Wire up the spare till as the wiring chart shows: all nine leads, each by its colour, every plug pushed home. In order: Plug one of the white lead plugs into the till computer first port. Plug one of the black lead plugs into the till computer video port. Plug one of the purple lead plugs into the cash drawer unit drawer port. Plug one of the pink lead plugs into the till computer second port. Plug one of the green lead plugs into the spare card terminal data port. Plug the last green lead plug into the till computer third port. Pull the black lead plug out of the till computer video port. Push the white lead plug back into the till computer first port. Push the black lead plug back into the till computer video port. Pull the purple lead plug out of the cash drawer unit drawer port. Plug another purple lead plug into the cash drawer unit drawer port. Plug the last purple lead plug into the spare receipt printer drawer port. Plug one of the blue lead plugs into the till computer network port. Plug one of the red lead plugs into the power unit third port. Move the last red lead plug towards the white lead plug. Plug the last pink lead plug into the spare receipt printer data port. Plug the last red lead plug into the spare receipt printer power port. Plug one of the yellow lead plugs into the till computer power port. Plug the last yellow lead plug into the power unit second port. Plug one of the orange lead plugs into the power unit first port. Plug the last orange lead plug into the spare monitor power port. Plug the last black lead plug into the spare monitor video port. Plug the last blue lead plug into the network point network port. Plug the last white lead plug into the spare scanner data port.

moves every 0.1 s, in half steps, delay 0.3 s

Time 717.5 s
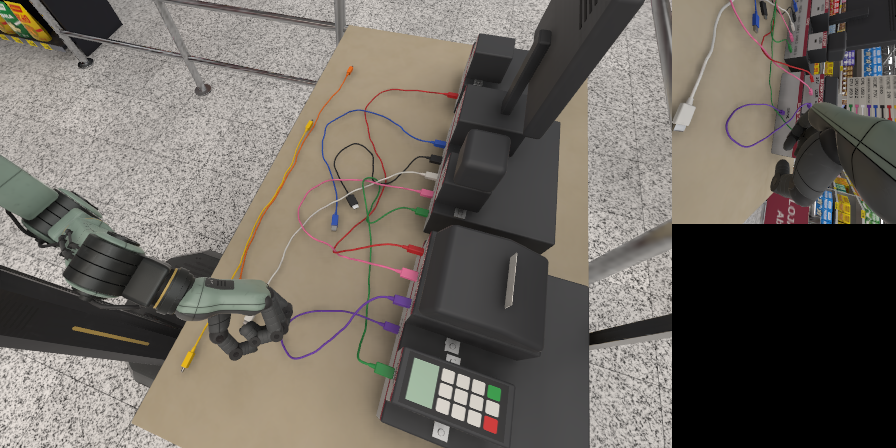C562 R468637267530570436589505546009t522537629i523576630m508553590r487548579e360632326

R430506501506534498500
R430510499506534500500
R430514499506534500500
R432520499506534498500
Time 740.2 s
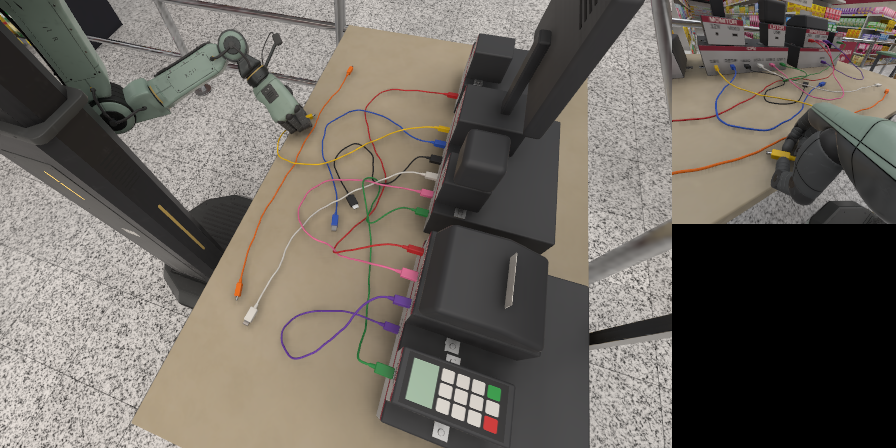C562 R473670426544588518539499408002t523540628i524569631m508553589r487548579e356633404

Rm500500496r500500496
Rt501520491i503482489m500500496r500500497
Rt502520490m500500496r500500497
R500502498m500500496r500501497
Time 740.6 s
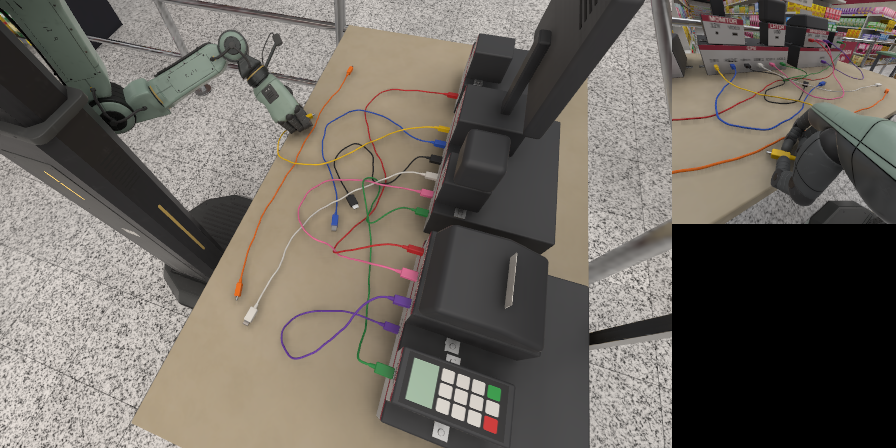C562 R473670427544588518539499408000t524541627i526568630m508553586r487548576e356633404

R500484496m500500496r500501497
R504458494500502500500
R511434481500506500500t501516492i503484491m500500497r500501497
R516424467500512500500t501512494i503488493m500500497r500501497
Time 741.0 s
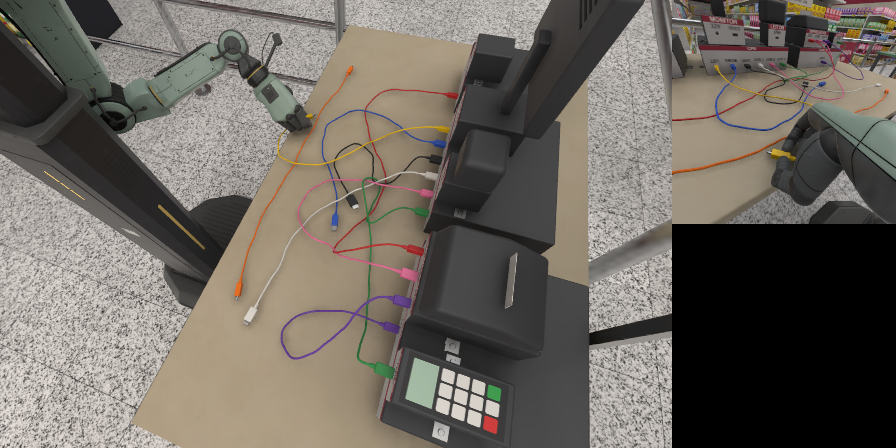C562 R473670427544588518539499408000t523542628i525568630m508553581r487549572e356633404

R525426452500516500500t501510495i502489494m500501497
R534432438500518500500t501512494i501487492r500502498
R541442427500518498500t502514493i501485491
R543452419498518498500t502516492i502484490r500501500
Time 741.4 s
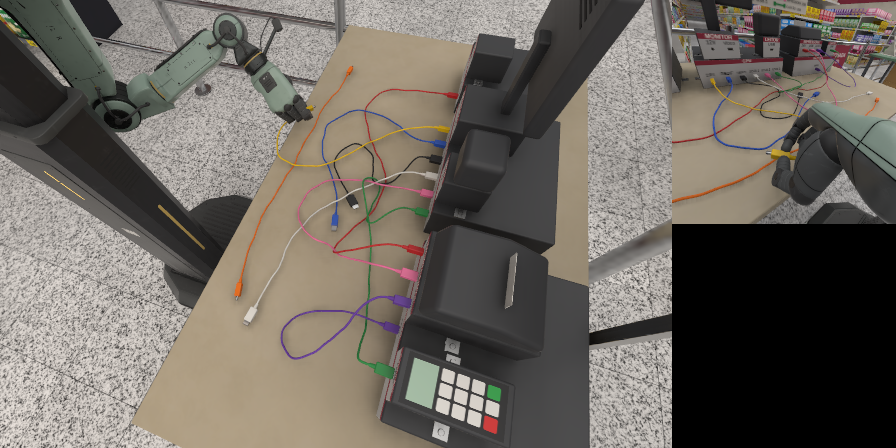C562 R475657422545588516534499406000t523542628i527568631m508553577r487550569e360633407

R542462415498520500500t502518490i502482488
R546470415498520500500t503520489
R548476413498518498500i504481487
R546482411500518498500
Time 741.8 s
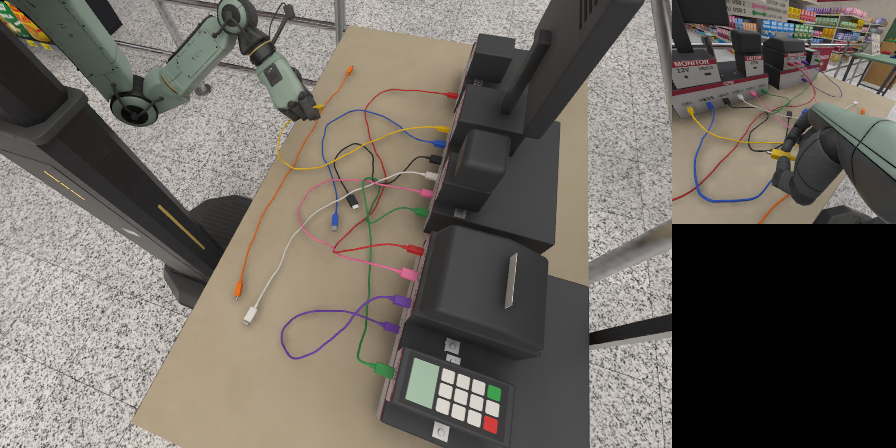C562 R483644406547588510522500402000t523542628i524568631m508554575r486552567e371634411

R546486411498518500500
R544490417498518500500
R527496448498512498500
R509500483
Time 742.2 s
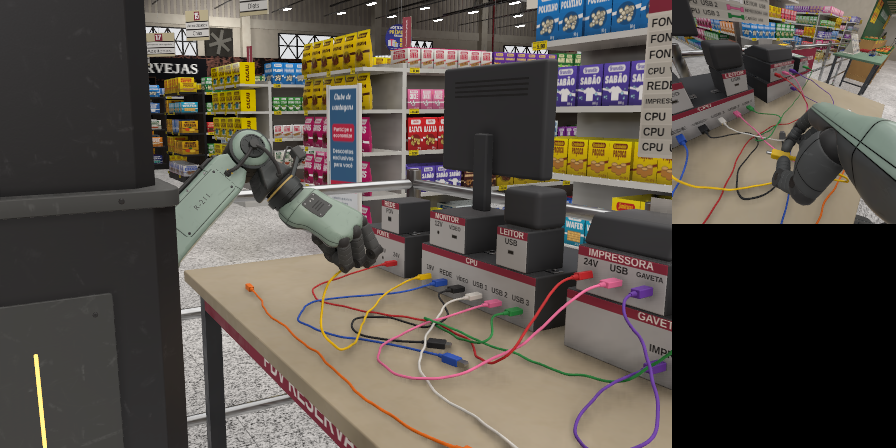C510 R508566510530588538578500437000t523542628i525568631m508554575r486552567e415560449

Rt502518490i503482488
Rt502514493i502486491m500501499r500501499
Rt501509495i501490494r500501498
Rt501508496i501491495r500500499
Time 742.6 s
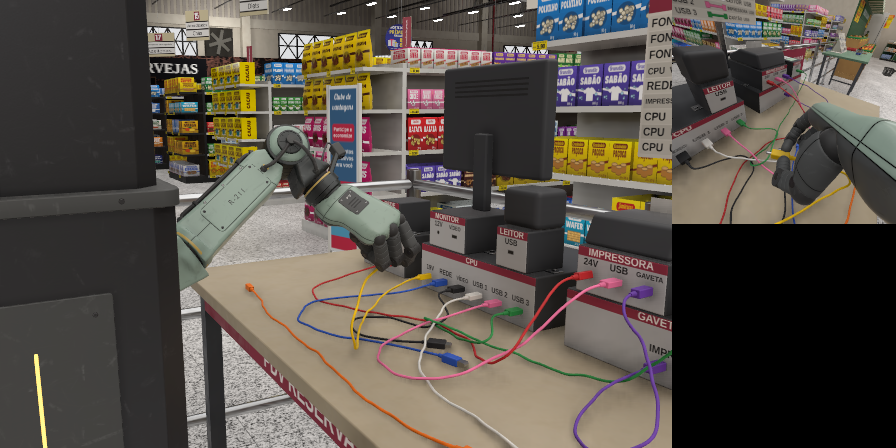C510 R521565507534588535572500431000t523542628i525568631m508554575r486552567e422559454

R500502500
Rm500500501r500500501
hold
hold
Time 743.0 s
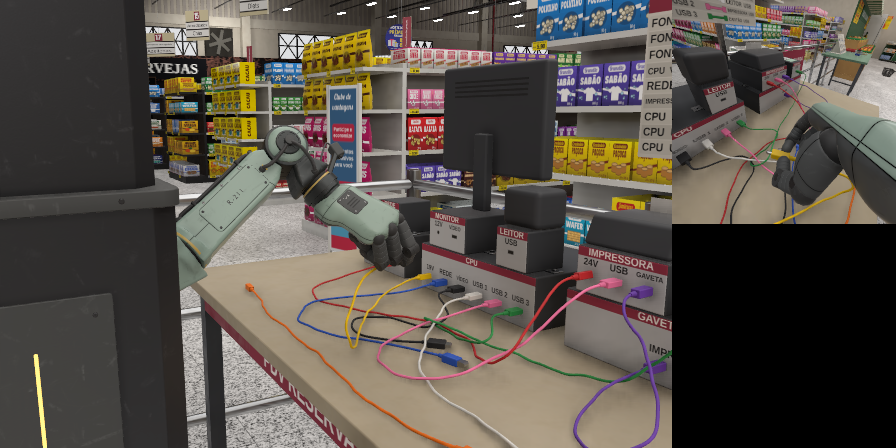C510 R521565507534587534572499431000t523542628i524568631m508555574r486552566e422559454

hold
B502500500
R500500500 B506500500
B512500500
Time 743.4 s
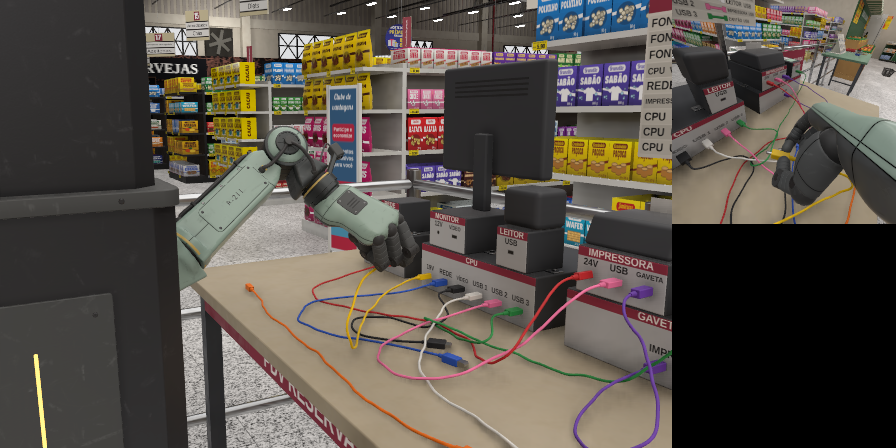C510 R521565507534587534572499431000t523542628i524568631m508555575r486552567e421559454

B518500500
B525500500
B531500500
B536500500
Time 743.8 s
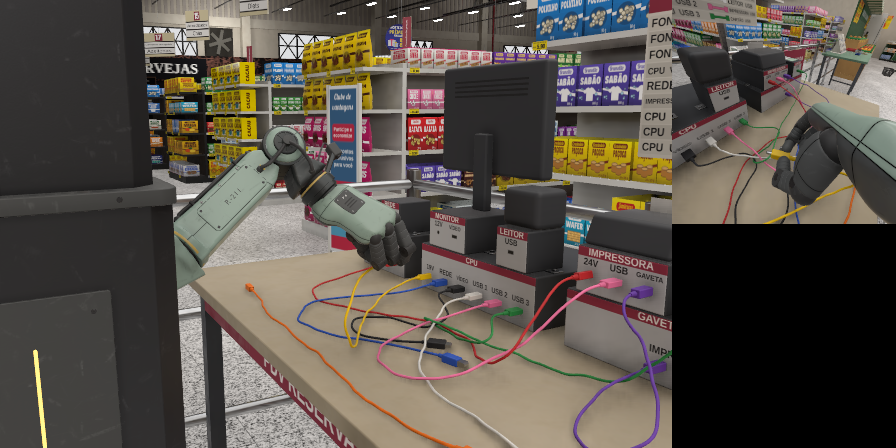C510 R519565510534587535572499431000t523542628i524568631m508555575r486552567e420559456

B540500500
B546500500
B550500500
B554500500
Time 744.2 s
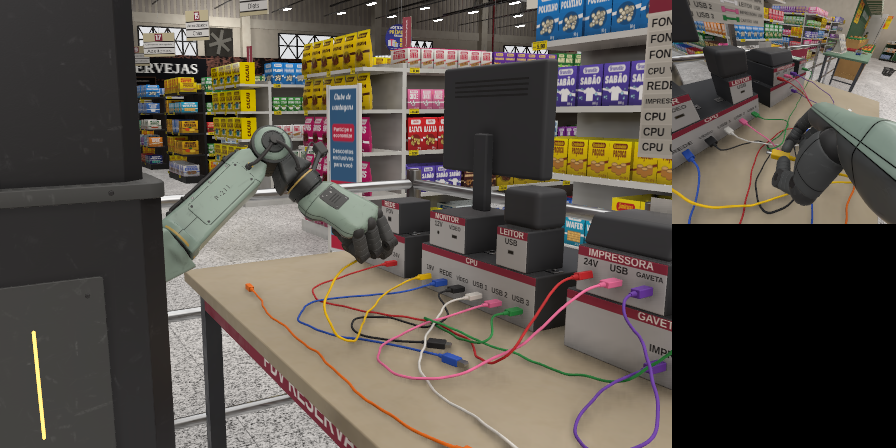C510 R513565523534587535572499431000t523542628i524568631m508555575r486552567e414559468

B557500500
B559500500
B561500500
B562500500
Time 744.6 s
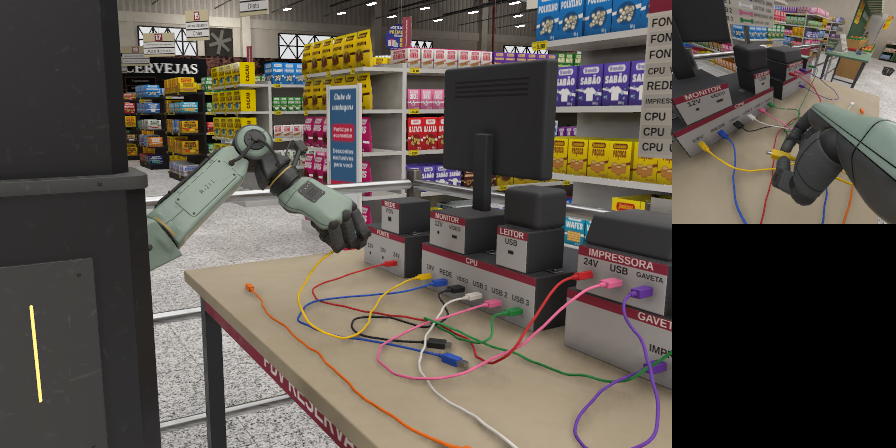C510 R502565543534587535572499431000t523542628i524568631m508555575r486552567e404559488

B563500500
B563500500
B563500500
B561500500
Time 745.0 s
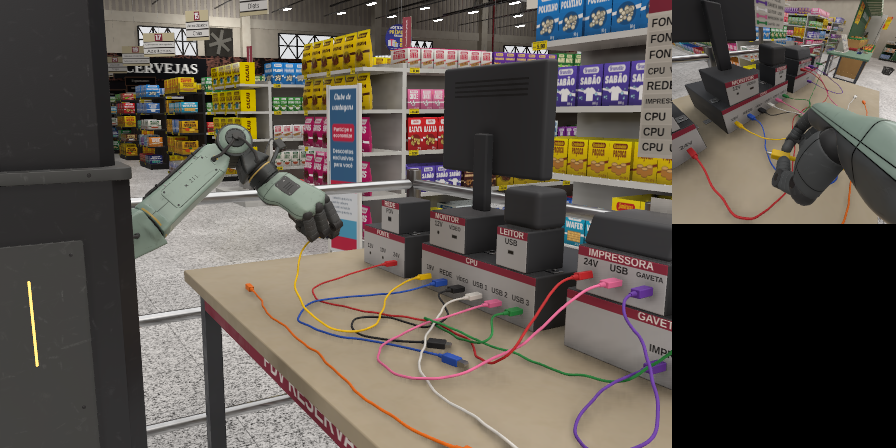C510 R490565568534587534572499430000t523542628i524568631m508555575r486552567e392559512

B559500500
B556500500
B553500500
B550500500
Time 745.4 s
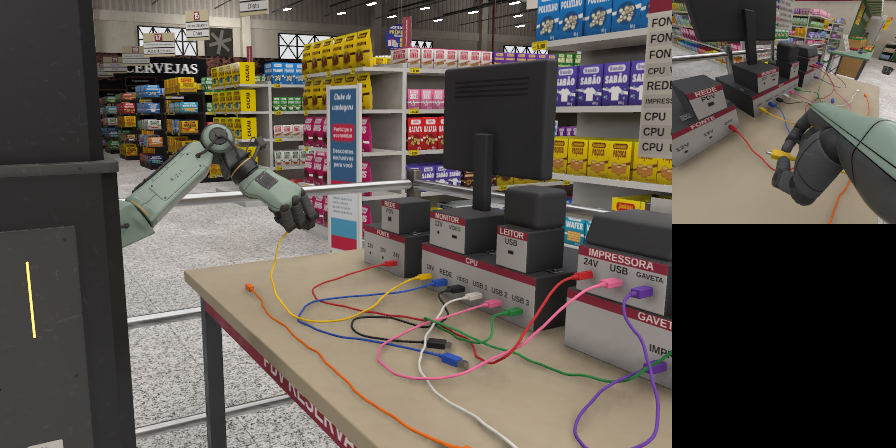C510 R477565593535587534572499430000t523542628i524568631m508555575r486552567e379559537

B546500500
B541500500
B535500500
B530500500
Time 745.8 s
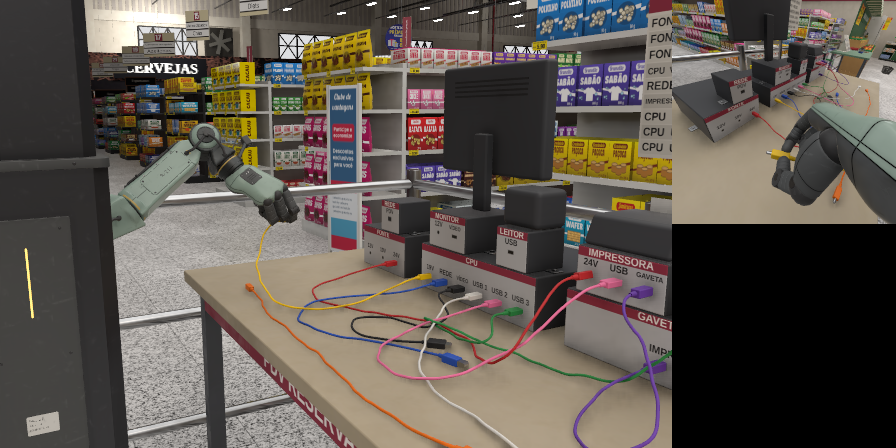C510 R466565614535587534572499430000t523542628i524568631m508555575r486552567e368559558

B524500500
B518500500
B512500500
Rt503508496
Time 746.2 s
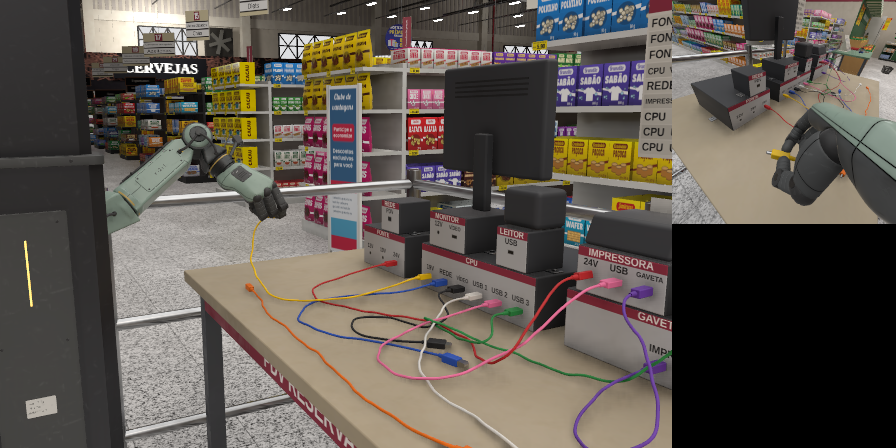C510 R460565627535587534572499430000t523542628i524568631m508555575r486552567e361559573

hold
hold
hold
hold
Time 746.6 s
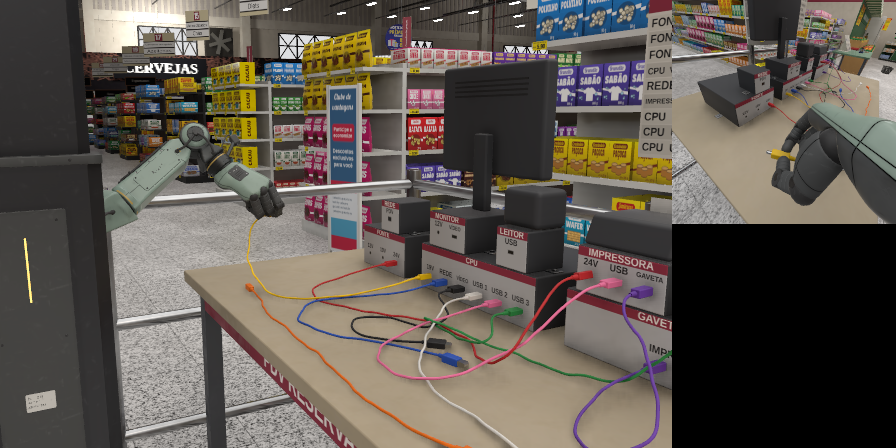C510 R458565631535587534572499430001t524542628i524568631m508555575r486552567e358559578

hold
R536512476500510500500
R573526450500518500500
R587532446500520500500t500511495i502490494
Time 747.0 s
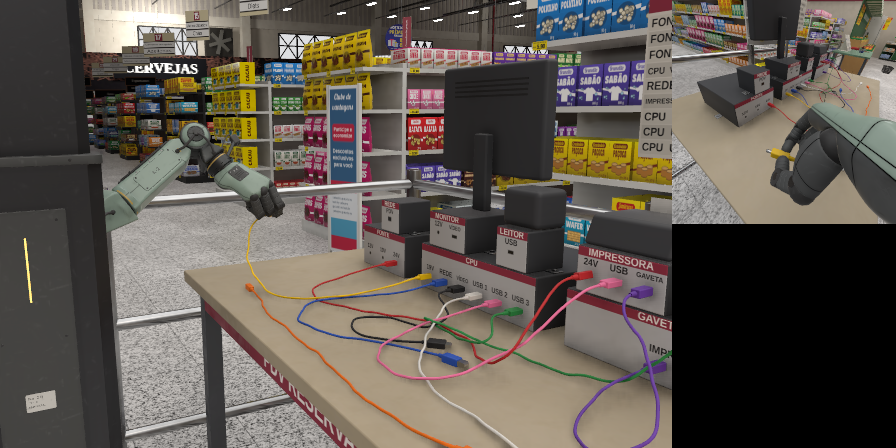C510 R458565631535587534572499431001t525542628i525568630m508555575r486552567e358559578

R587534452500522500500t501513494i503488493r500499501
R587536458499522499500t501515493i503486492
R589538465500522497500t501517492i503484490
R591540472500522497500t501518490i501482488
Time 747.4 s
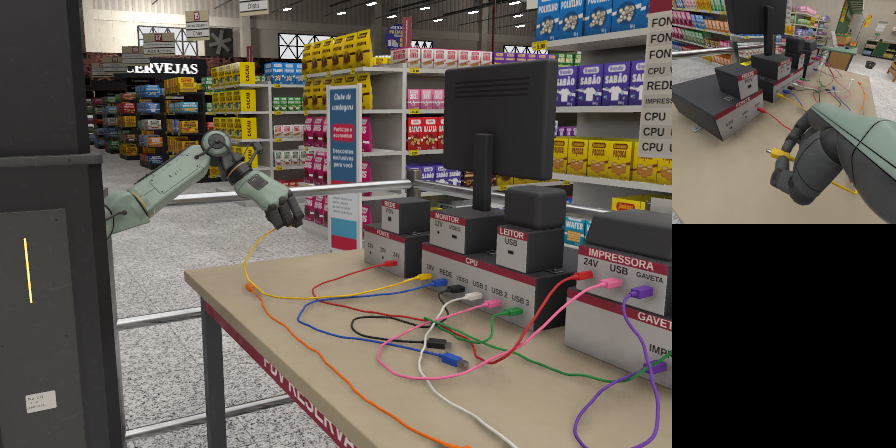C510 R473571621538587530563499422001t524542628i525568630m508555575r486552567e364557579

R591542480499522499500t502519489i501481487
R583540492499518499500
R572538501500516497500
R563534505501512499500
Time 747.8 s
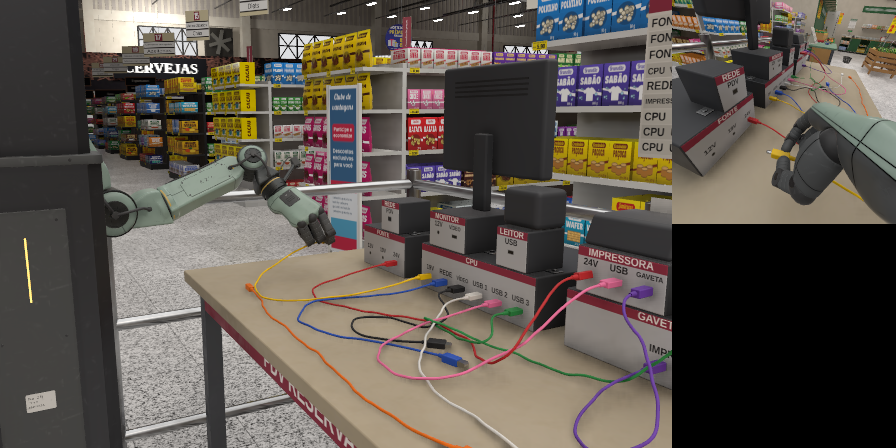C510 R493580614543587523549499413000t523542628i525568631m508555575r486551568e376553582

R554530512
R542524514
R519512509
hold
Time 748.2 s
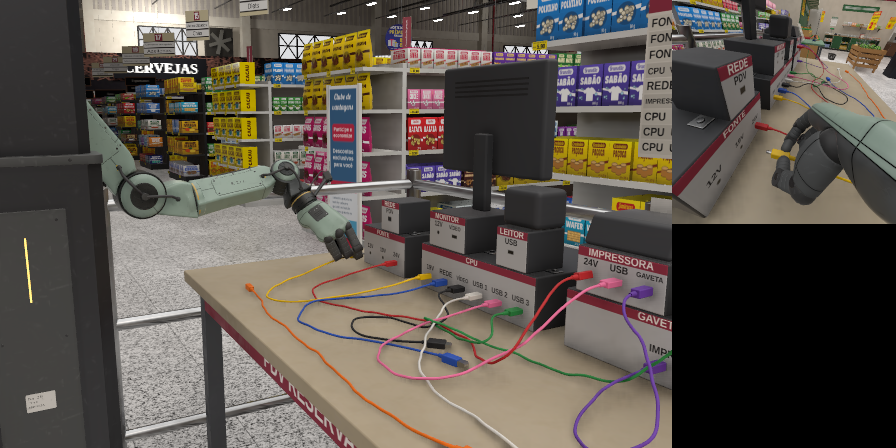C510 R509588614545587519540499408000t523542628i525568631m508555575r486551568e391544589

Rt503518490i503482488r500500499
Rt503514493i502486491m500500499r500501499
Rt502510495i501489493r500501498
Rt502508496i501491495r500501499
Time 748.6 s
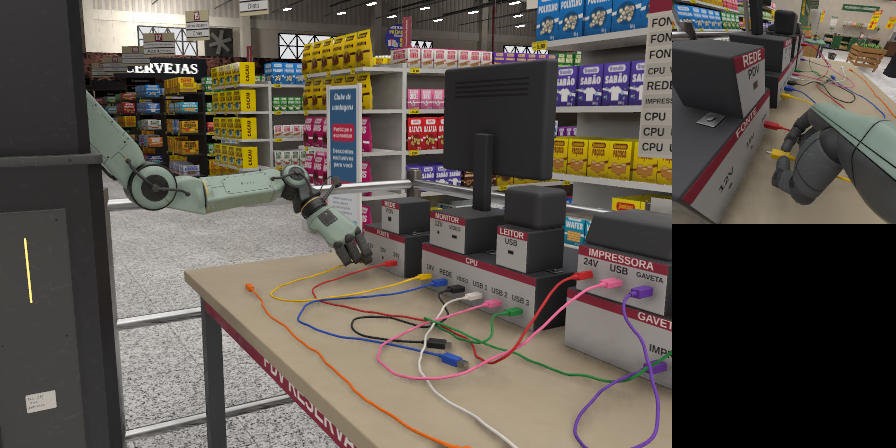C510 R513591616545587519540499408000t523542628i525568631m508555575r486551568e396540591

hold
R500498500m500500501r500500501
R510498504496500502500
R520500508493500502500
R520500510493500502500t501510495i502491494
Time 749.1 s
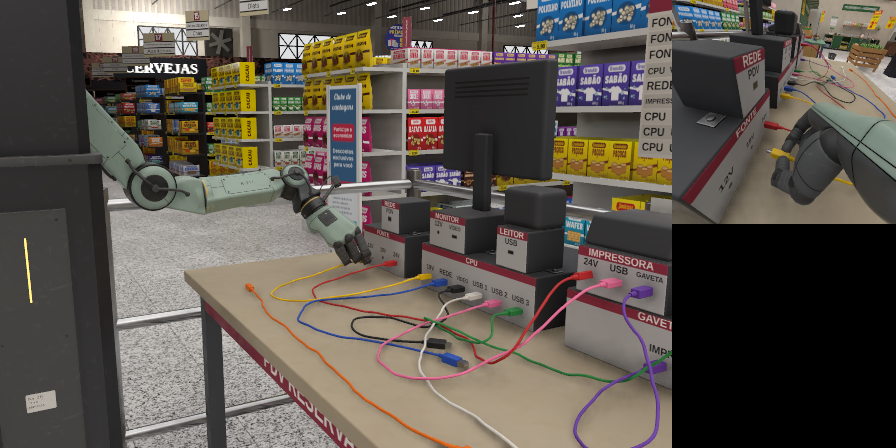C510 R513591616545587519540499408000t524542628i524568631m508555574r486553566e396540591

R516500509494500500500t501509496i502492495
R513496506r500499500
R509498505t501508496
R507500504
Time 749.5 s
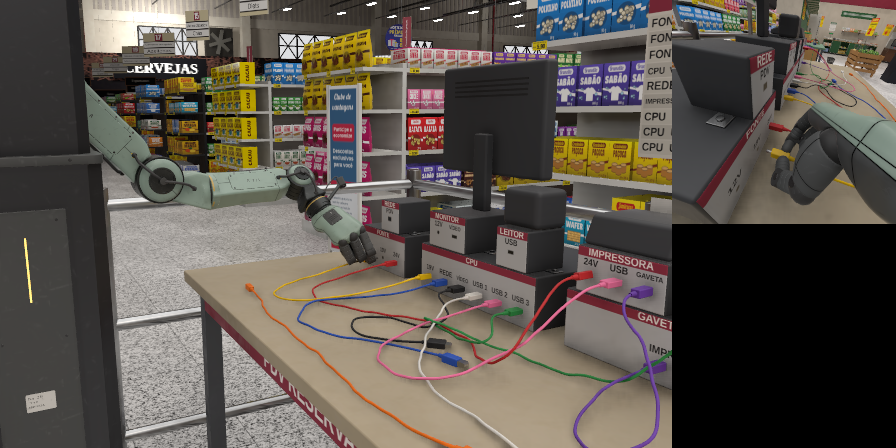C510 R516591617544588515540496408000t524542628i524568631m508555575r486552567e400536594

R507500504
R509498502
R506500503
R504498501500500500500t501511495i501490494
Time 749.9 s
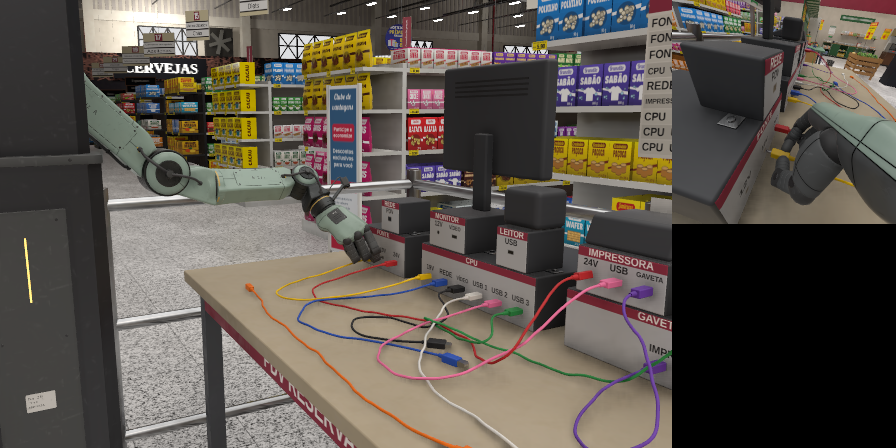C510 R519591618545588514540494408000t524542628i525568631m508555575r486552567e403533596

R503498503t502513494i502488493
Rt502515493i503486492
Rt503517491i504484490
Rt503518490i502481488
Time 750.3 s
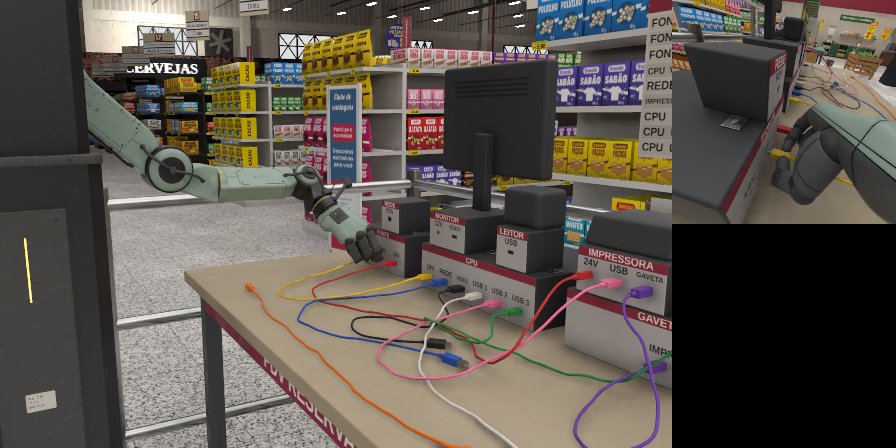C510 R520591619545588514540495408000t524542628i525568630m508555575r486552567e404531596

Rt503518490i500480487m500499500
Rt504517491i504483489
R503500500t503519489i504481487
R504500501500504500500
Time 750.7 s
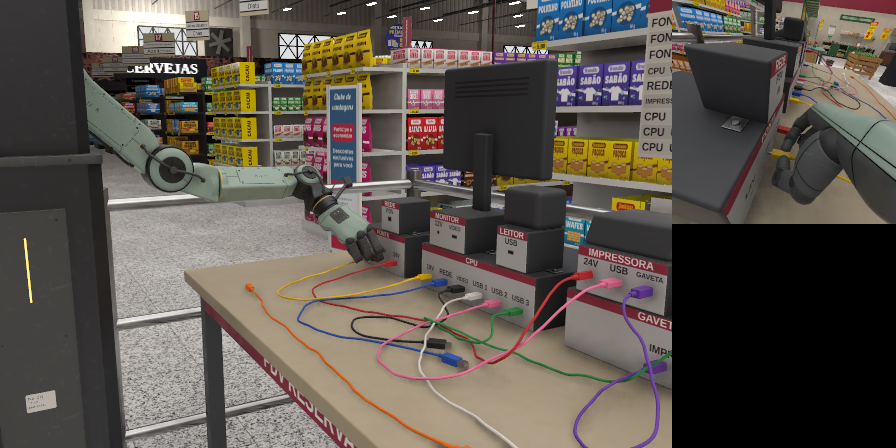C510 R520591619545588514539495408000t523542628i524568631m508555575r486552567e405531596

R506500503500508500500
R509498505500508500500
R509498505500506500500
R509498505
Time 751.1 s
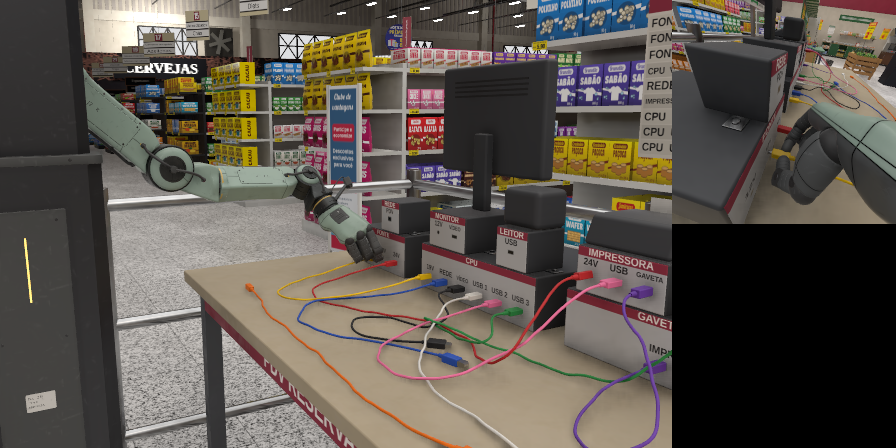C510 R520591619545588513538494408000t523542628i525568631m508554575r486552567e405530597

R510500507
R512500508
R513498506
R513498506
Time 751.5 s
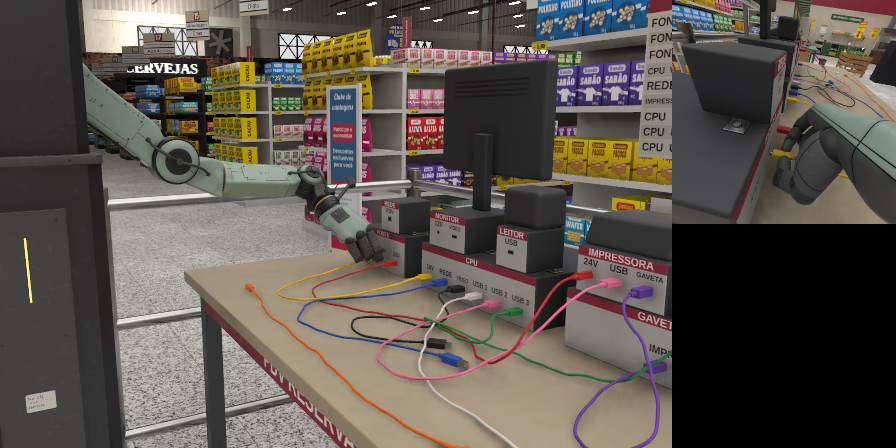C510 R521591619545588511534494406000t522543628i525568631m508554575r486552567e408527599

R515498508
R515496508
hold
R509496505t507519490
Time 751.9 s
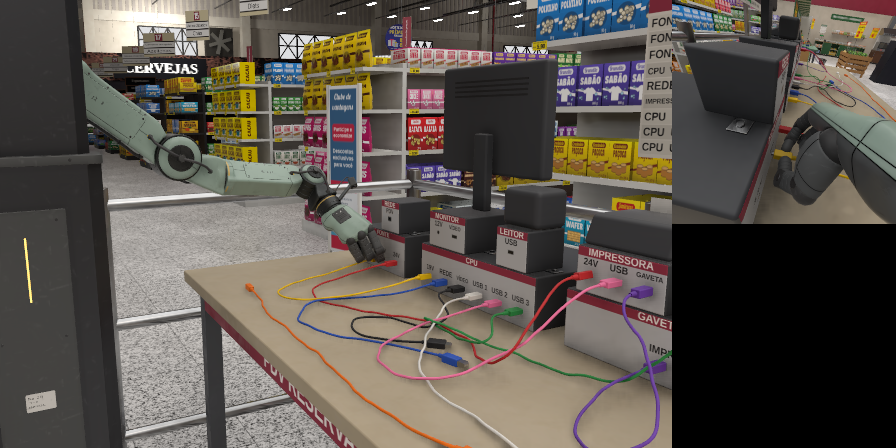C510 R522591620545588511534494406000t521543627i525568631m508554575r486552567e409525600

hold
hold
Rt507518491
R503496503t503509496i501490495
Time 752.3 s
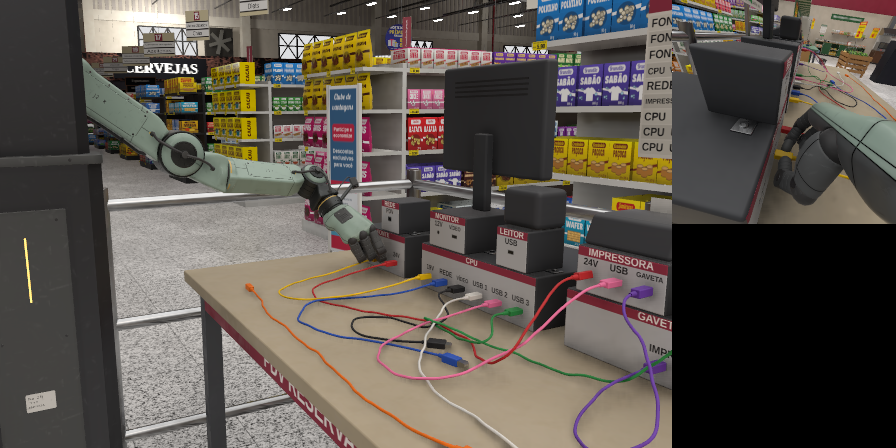C510 R523591620545589511534494406000t521543627i525568631m508554575r486552567e410523600

R500496500t500499500i500499500
R500498500i500501500
R500496500
R497490500t500499500i500501500
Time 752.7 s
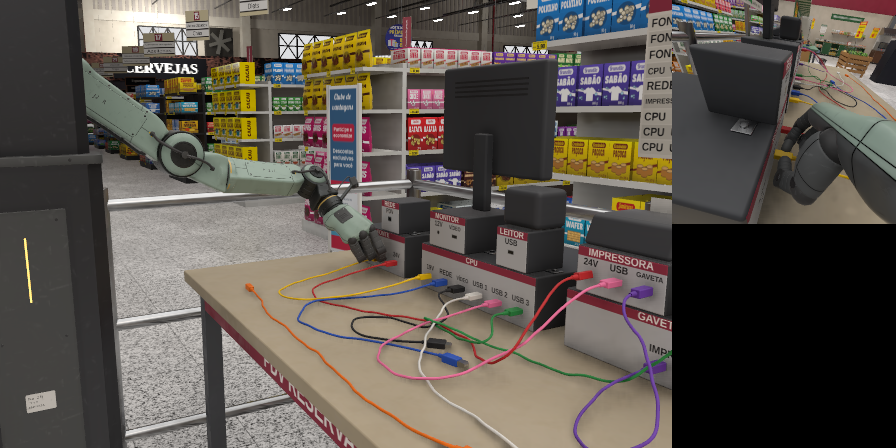C510 R522591620545588511534495406000t521543628i525568631m508554575r486552567e410524600

R494480497t500499500i500502500
R484470491t500495500i499506499m500500501r500499501
R477462487t501495500i499506499m500499507r500498506
R470464486500494500500t501497501m500500508r500499507
